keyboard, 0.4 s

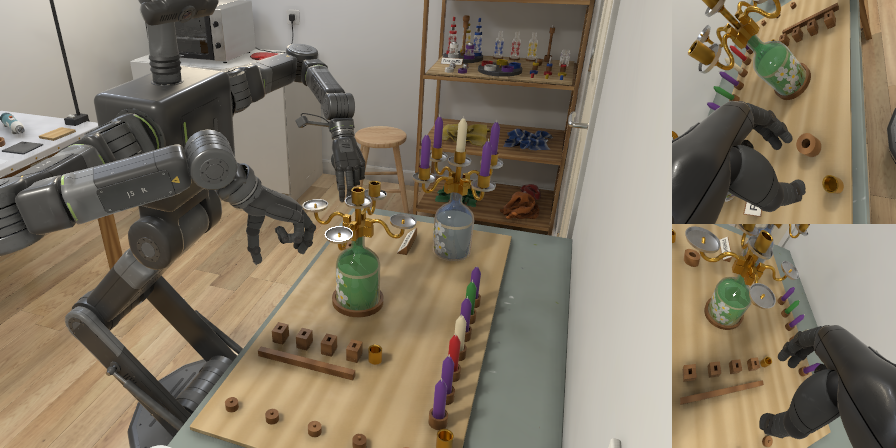R -107 517 859, 0 100 0, 87 0 49, 64, tips 15 7 125, 24 86 126, 6 86 126, -10 41 66, -21 39 60. L 7 646 1365, 1 100 1, -19 0 98, 45, tips 15 -17 124, 23 -77 126, 6 -77 125, -10 -41 66, -22 -39 59. Base. Camera 1571, -1 48 88, 100 2 0

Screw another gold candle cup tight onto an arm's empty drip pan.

L> a5 f62 w15 q27 x1
